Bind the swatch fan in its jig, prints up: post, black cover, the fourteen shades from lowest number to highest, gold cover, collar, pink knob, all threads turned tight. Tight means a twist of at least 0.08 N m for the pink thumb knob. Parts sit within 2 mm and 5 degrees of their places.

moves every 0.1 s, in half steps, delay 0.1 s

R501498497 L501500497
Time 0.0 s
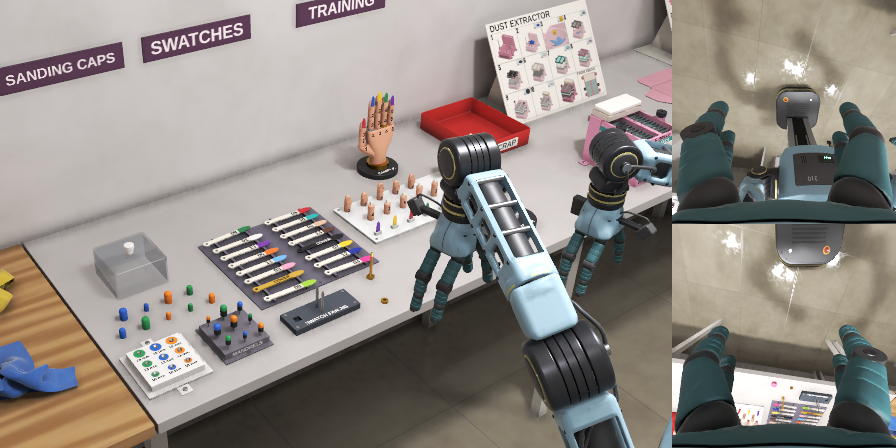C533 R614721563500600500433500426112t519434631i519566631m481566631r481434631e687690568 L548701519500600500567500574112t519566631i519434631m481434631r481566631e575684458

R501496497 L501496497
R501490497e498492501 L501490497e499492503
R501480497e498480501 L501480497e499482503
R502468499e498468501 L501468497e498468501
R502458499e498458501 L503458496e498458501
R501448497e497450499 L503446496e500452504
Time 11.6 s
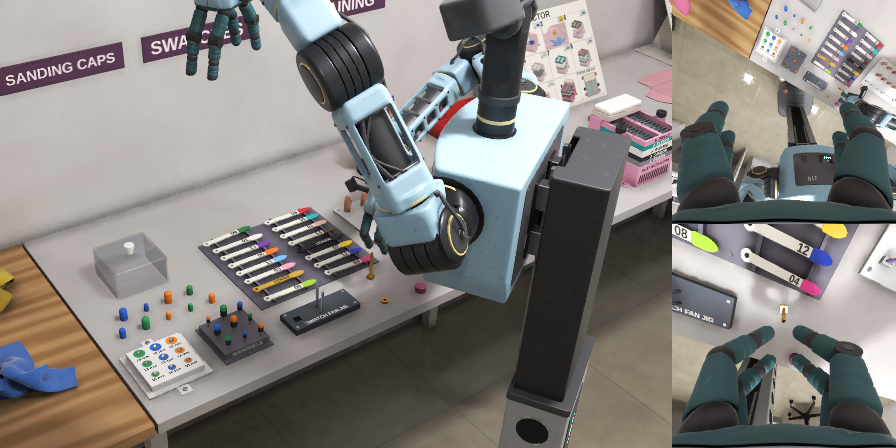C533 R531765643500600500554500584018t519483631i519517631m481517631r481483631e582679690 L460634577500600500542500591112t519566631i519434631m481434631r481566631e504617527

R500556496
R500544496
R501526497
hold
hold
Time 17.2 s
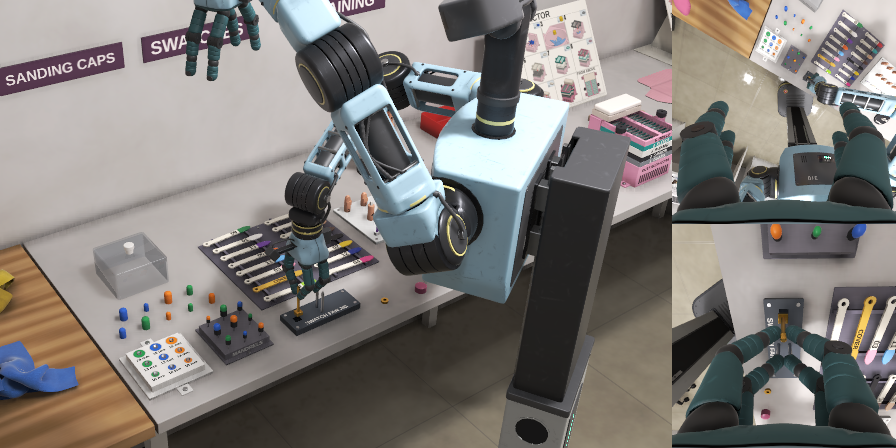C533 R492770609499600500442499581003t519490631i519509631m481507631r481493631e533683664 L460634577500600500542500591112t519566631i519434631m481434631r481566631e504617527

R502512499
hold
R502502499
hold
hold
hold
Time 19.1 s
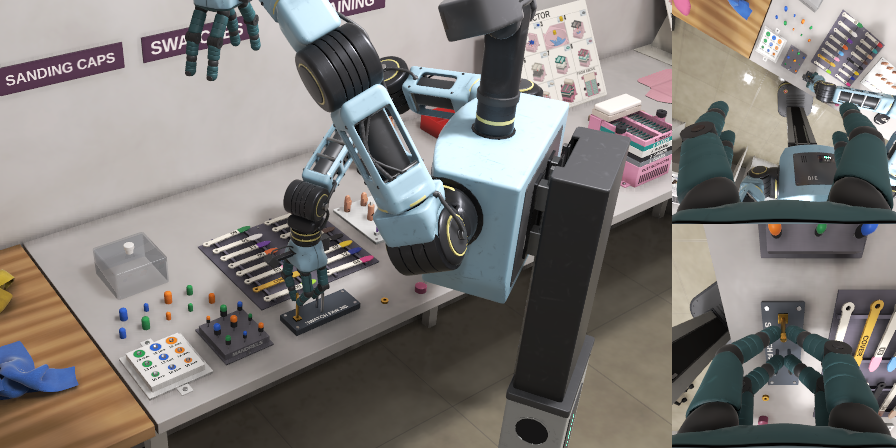C533 R491774609499600500441499581003t519490631i519509631m481507631r481493631e533685663 L460634577500600500542500591112t519566631i519434631m481434631r481566631e504617527

R502502499
R502504499
R502506499
hold
hold
hold
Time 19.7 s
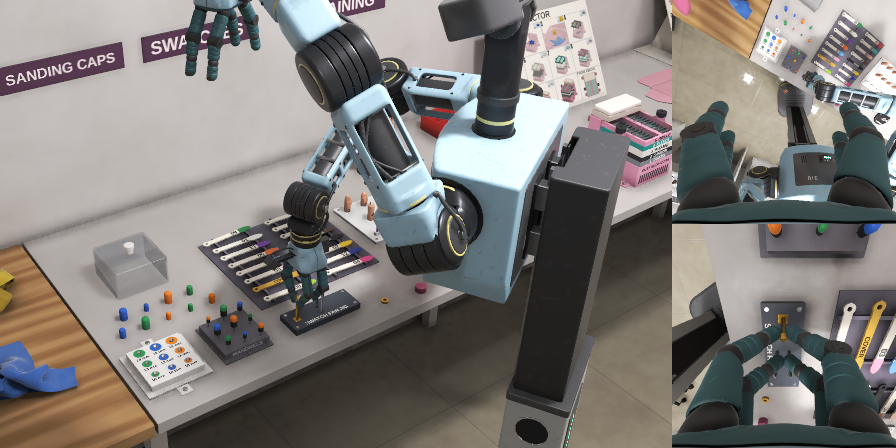C533 R491775608499600500441499581003t519490631i519509631m481507631r481493631e532685663 L459634577500600500542500591112t519566631i519434631m481434631r481566631e504617527

hold
Rt500501499i500498499m500499499r500501499
Rt500499500i500501500m500499500r500499500
R503500501t500498500i500502500m500502500r500498500
Rt500496500i500504500m500505500r500496500
Rt500493500i500508500m500509500r500492500
Rt500495500i500507500m500508500r500492500
Rm500506500
Ri500501499
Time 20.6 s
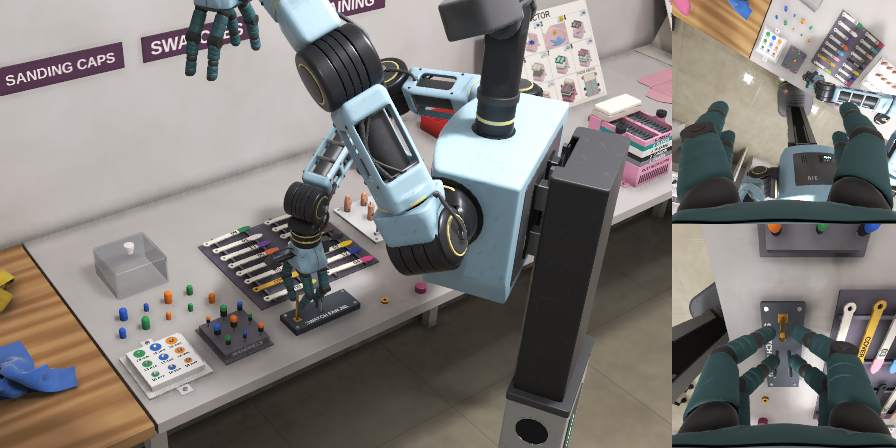C533 R491775609499600500441499581014t519484631i519515632m481513631r481487631e533685663 L460634577500600500542500591112t519566631i519434631m481434631r481566631e504617527

R502494499
R502484499
R502468499
R502452499
R502440499
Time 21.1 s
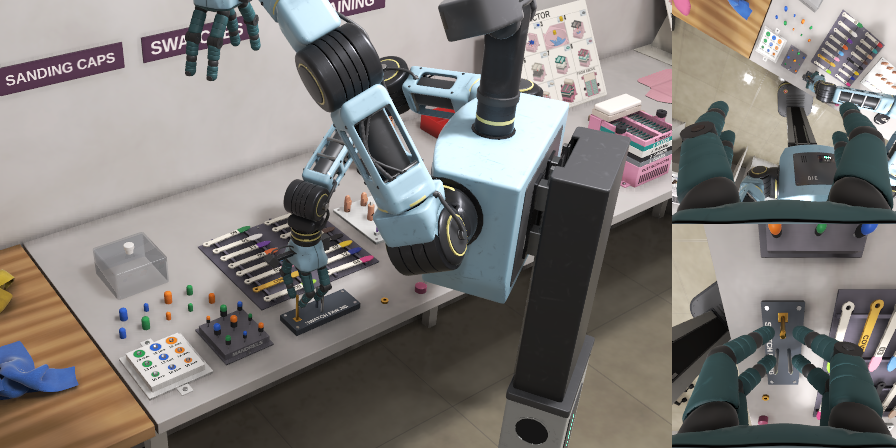C533 R491774609499600500441499581018t519483631i519517631m481517631r481483631e533684664 L459634577500600500542500591112t519566631i519434631m481434631r481566631e504617527

R502436499
R502442499
R502454499
R502470499
R502484499
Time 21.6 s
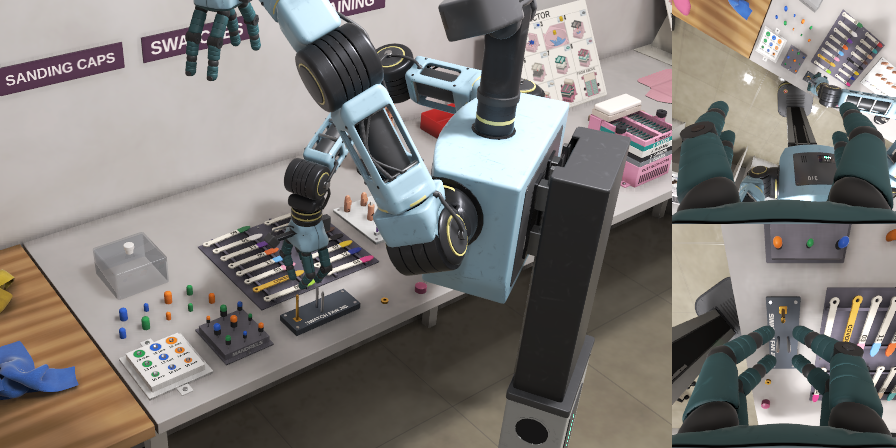C533 R491761609499600500441499581018t519483631i519517631m481517631r481483631e534679666 L460634577500600500542500591112t519566631i519434631m481434631r481566631e504617527

hold
hold
hold
B500500501
B501499509
B504498525
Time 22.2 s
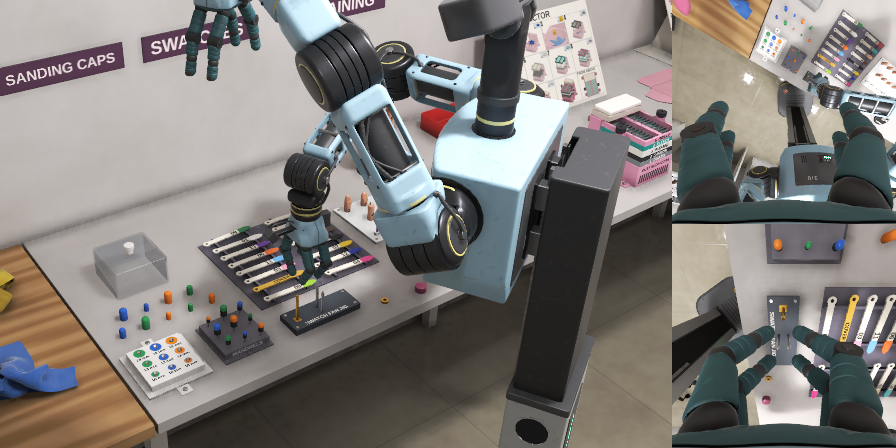C533 R491759608499600500441499581018t519483631i519517631m481517631r481483631e534678666 L460634577500600500542500591112t519566631i519434631m481434631r481566631e504617527

B507497542
B509497556
B510496564
B510496567
B510496564
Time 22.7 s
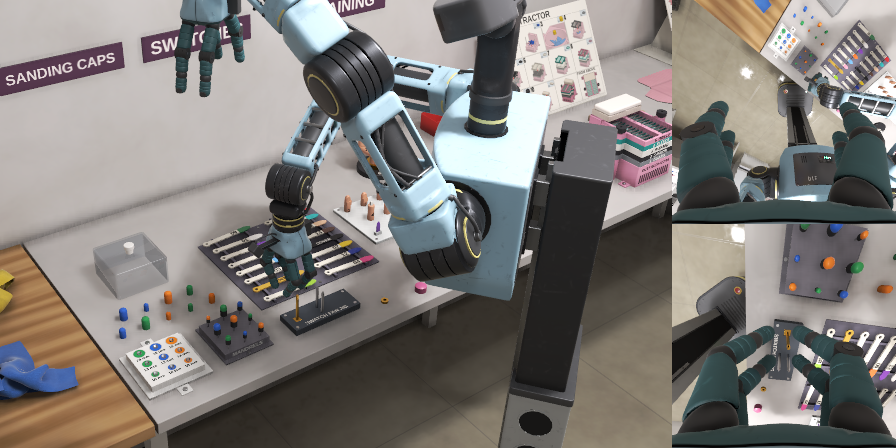C533 R482760597499600500429500570018t519483631i519517631m481517631r481483631e515678660 L455634561500600500527500596112t519566631i519434631m481434631r481566631e507617519

B509496557
B507497544
B504498528
B501499511
hold
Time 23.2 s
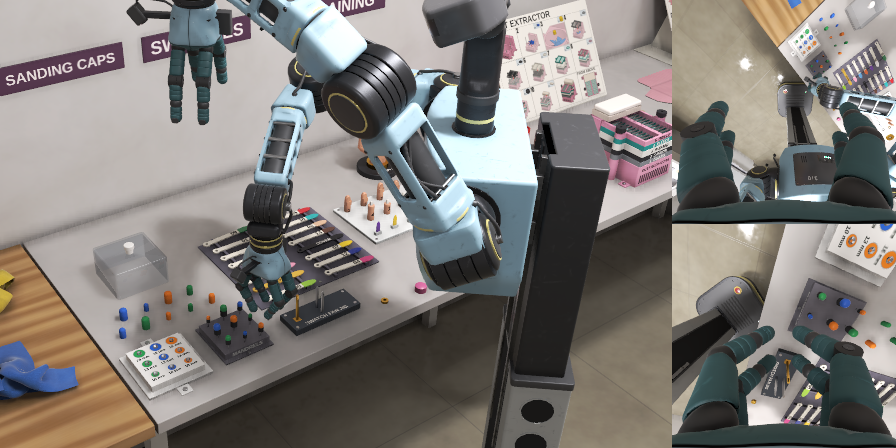C533 R474759581499600500417499556018t519483631i519517631m481517631r481483631e494678650 L454634541500600500509500600112t519566631i519434631m481434631r481566631e514617509

R504498503500500500500
hold
hold
hold
hold
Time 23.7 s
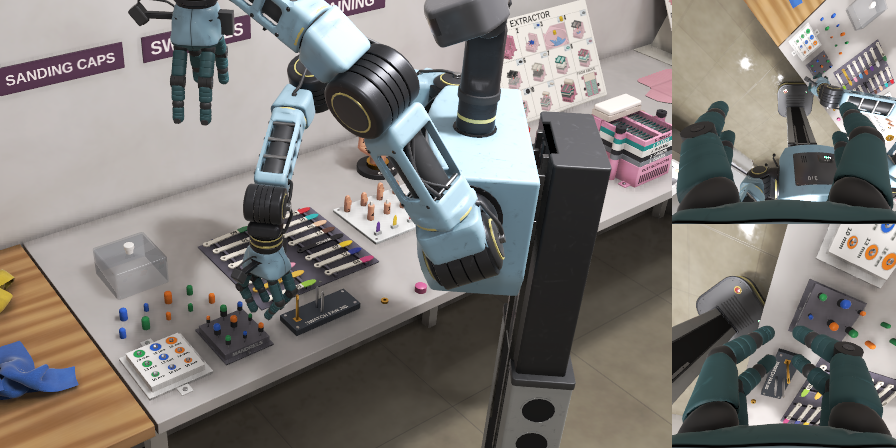C533 R474759582500600500417500555018t519483631i519517631m481517631r481483631e494678650 L455634541500600500508500600112t519566631i519434631m481434631r481566631e514617509

hold
R504498503t500499500i500502500m500502500r500498500
R505500513500502500500t500493500i500507500m500507500r500493500
R509502529500504500500
R515504553500506500500
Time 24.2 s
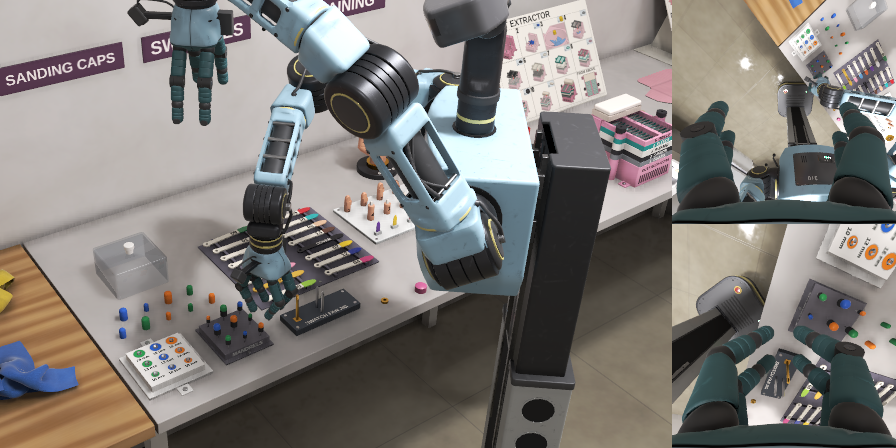C533 R474759582500600500417500556022t519481631i519519631m481519631r481481631e494678651 L455634541500600500508500600112t519566631i519434631m481434631r481566631e514617509

R522506576500508500500
R528508600500510500500
R533510618500512500500
R536512628500512500500
R537512634501514497500
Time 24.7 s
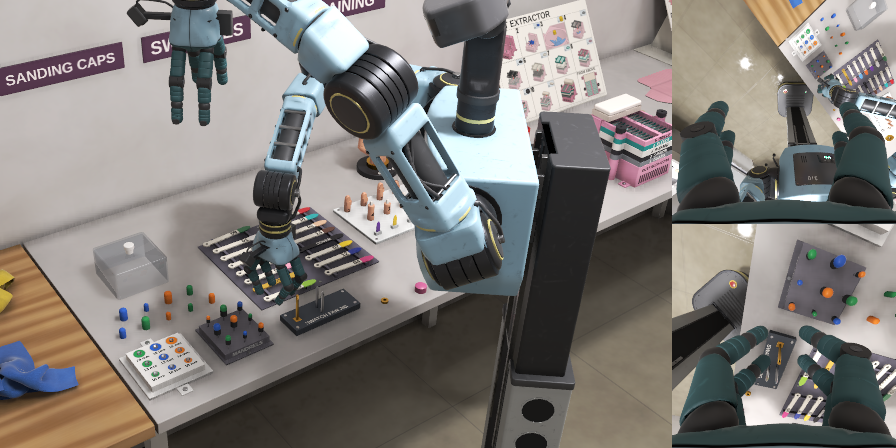C533 R478761598499600500420500560031t519476631i519524631m481524631r481476631e501677665 L455634541500600500508500600112t519566631i519434631m481434631r481566631e514617509

R537512634502514499500
R536512635502514499500e602496590
R538512636502514499500e610498580
R538512636502514499500e619500570
R537512634502516499500e627514559
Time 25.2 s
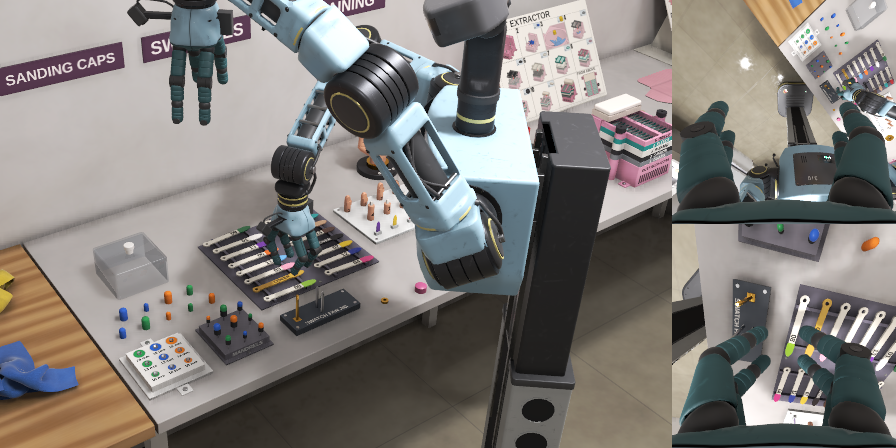C533 R485763625499600499426500568032t519476631i519524631m481524631r481476631e522676685 L455634541500600500508500600112t519566631i519434631m481434631r481566631e514617509

R537514634502516499500
R537514637502516499500
R537516637502514499500
R535530631502514499500
R533546618502512499500
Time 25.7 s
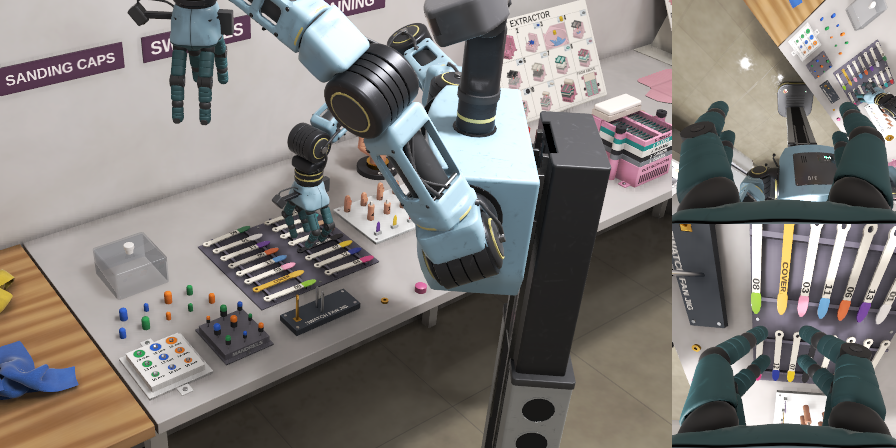C533 R492766653500600499434500575032t519476631i519524631m481524631r481476631e549679695 L455634541500600500508500600112t519566631i519434631m481434631r481566631e514617510

R527560594502512499500
R520566571503510501500
R514558547503508501500
R509544529503506501500
R508524514
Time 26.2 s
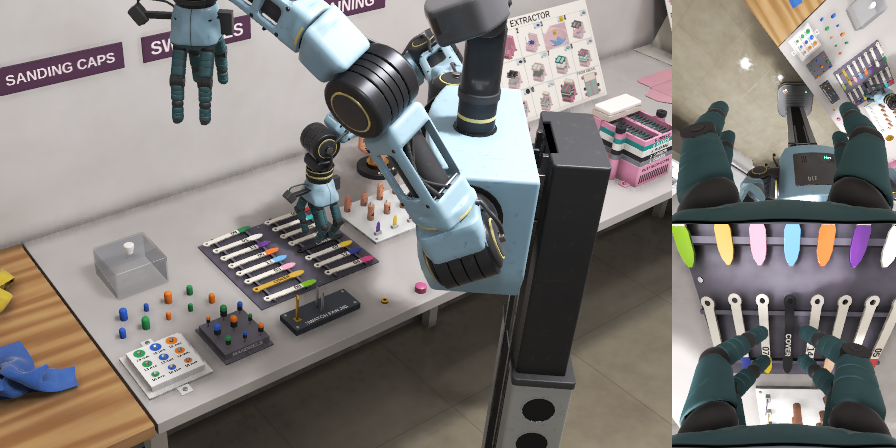C533 R497778672500600499440501580032t519476631i519524631m481524631r481476631e557680696 L455634541500600500508500600112t519566631i519434631m481434631r481566631e514617510

R505510504
hold
hold
hold
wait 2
R500498496
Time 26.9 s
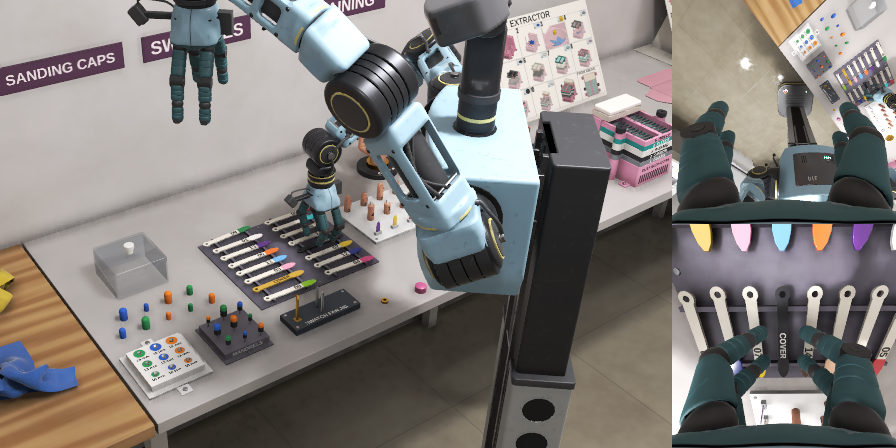C533 R498781674500600500442500581032t519476631i519524631m481524631r481476631e556681695 L455634541500600500508500600112t519566631i519434631m481434631r481566631e514617510

hold
hold
hold
hold
R505510497t500505500i500496500m500496500r500505500
R508522498
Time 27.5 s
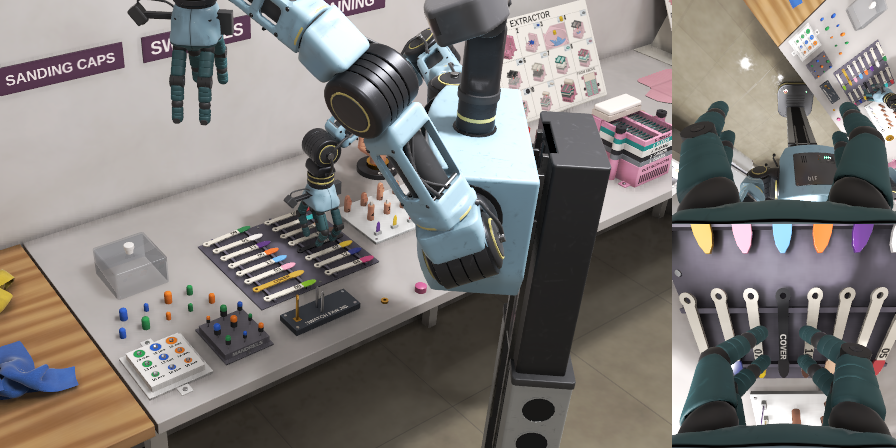C533 R498781674500600500442500581031t519476631i519524631m481524631r481476631e556681695 L455634541500600500508500600112t519566631i519434631m481434631r481566631e514617510

R506526499t500505500i500496500m500496500
R504522498t500505500i500496500m500496500r500504500
R502514499t500505500i500496500m500496500r500504500
R503508496t500505500i500496500m500496500r500504500
R504504498t500505500i500496500m500496500r500504500
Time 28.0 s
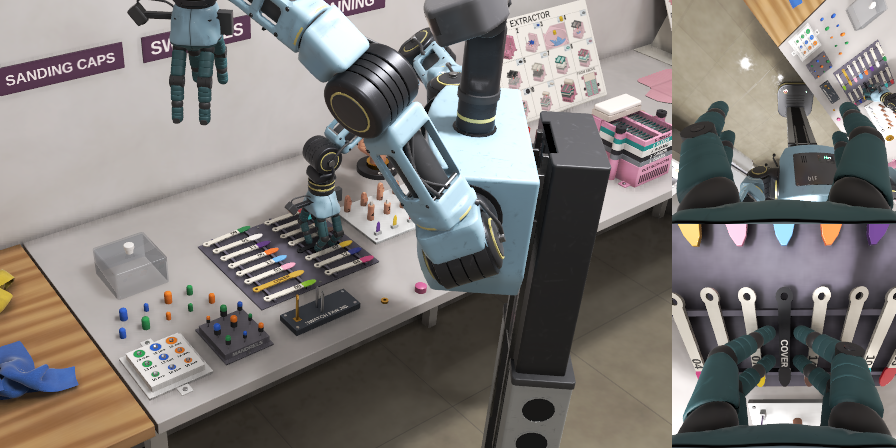C533 R498786674500600500442500581017t519485631i519517631m481518631r481483631e554682695 L455634541500600500508500600112t519566631i519434631m481434631r481566631e514617510

Rt500505500i500496500m500496500r500504500
Rt500505500i500496500m500496500r500504500
R501498497t500501500i500499500m500496500r500504500
R501496497i500501500m500498500r500504500
R501494497t500504499i500496499m500497499r500503499
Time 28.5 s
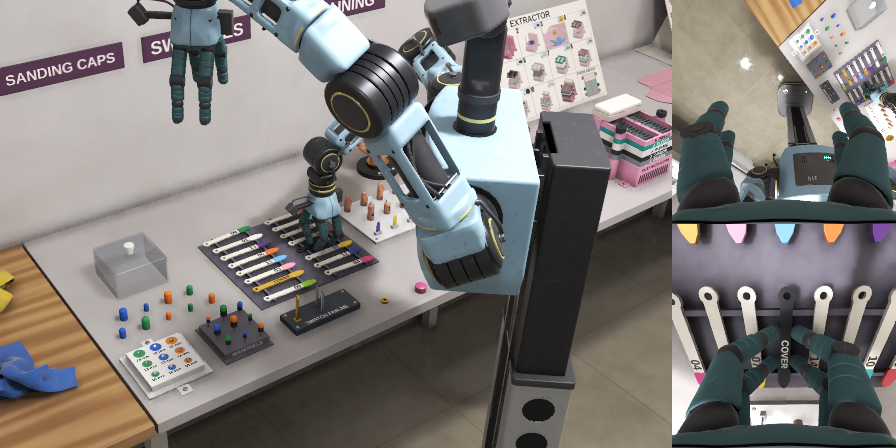C533 R499786674500600500442500581010t519489632i519515631m481514631r481487631e553682695 L455634541500600500508500600112t519566631i519434631m481434631r481566631e514617509

R501484497t500508497i500489496m500491496r500508496
R502472490t500511495i500483493m500485493r500514493
R503458471t500511495i500482493m500484493r500515493
R501448447
R501448416
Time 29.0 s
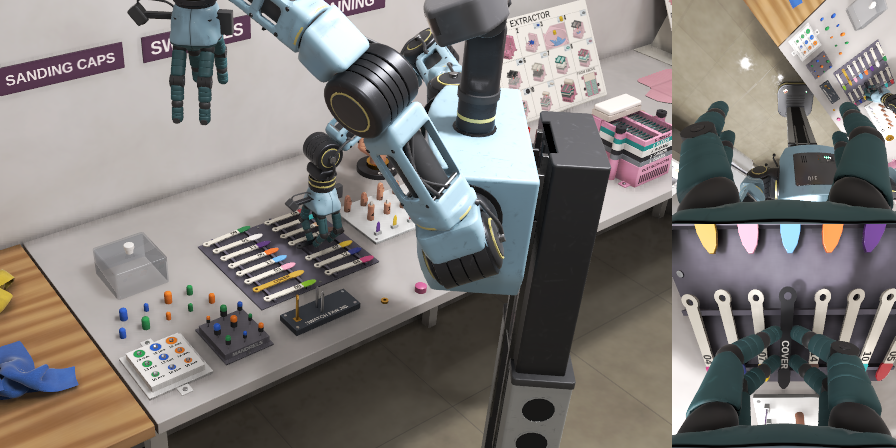C533 R499781671500600500442500581007t519491631i519514631m481512631r481489630e555681695 L455634541500600500508500600112t519566631i519434631m481434631r481566631e514617510

R501452391
R500456373501500497500
R501458366499500494500
R500456364498500488500
R500456364496500484500
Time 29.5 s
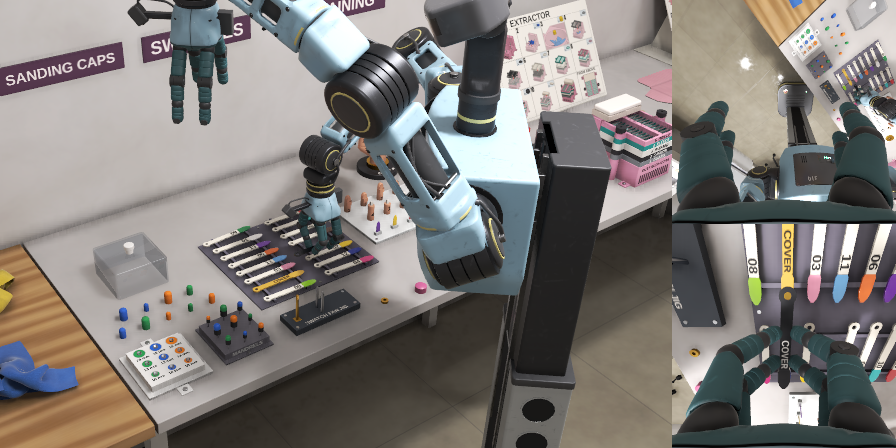C533 R498773651501600501442500581007t519491631i519514631m481512631r481489630e549681695 L455634541500600500508500600112t519566631i519434631m481434631r481566631e514617510

R500464364496500480500
R501476366495500478500
R501490379496500480500
R501498395497500481500
R501502420
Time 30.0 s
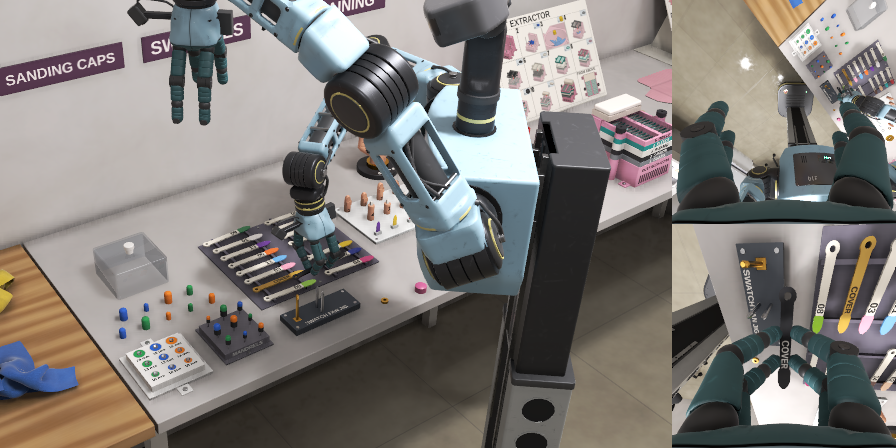C533 R498767622515599498442510581007t519491631i519514631m481512631r481489630e525683687 L455634541500600500508500600112t519566631i519434631m481434631r481566631e514617510

R501502443496500493500
R501502468
hold
hold
hold
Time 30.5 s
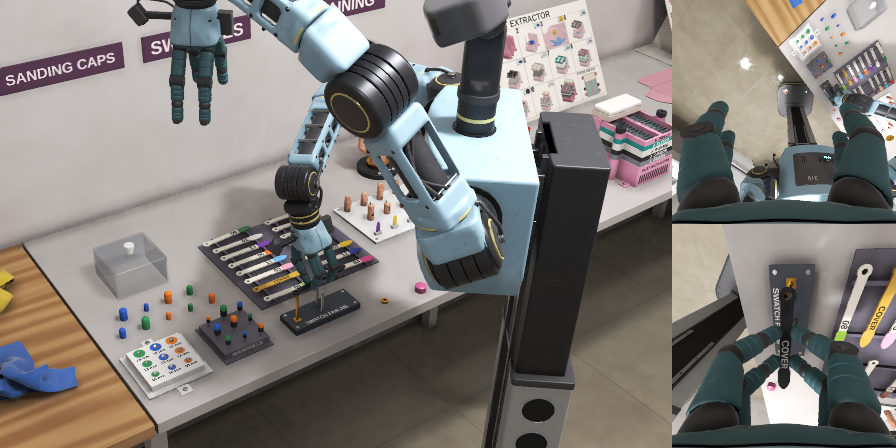C533 R498767613520598497443514581007t519491631i519514631m481512631r481489630e516685680 L455634541500600500508500600112t519566631i519434631m481434631r481566631e514617509

hold
hold
hold
R503500501
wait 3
R504500500500496500500
R506500499500492500500
